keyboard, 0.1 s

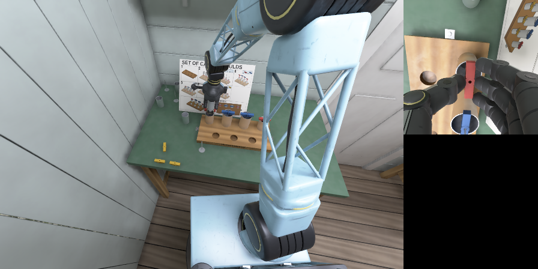R 47 635 626, -4 100 6, 12 -6 99, 11, tips 0 -19 176, 30 15 178, 0 15 178, -30 14 179. Base. Camera 745, 0 82 58, 100 0 0

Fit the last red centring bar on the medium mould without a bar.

> f5 x11
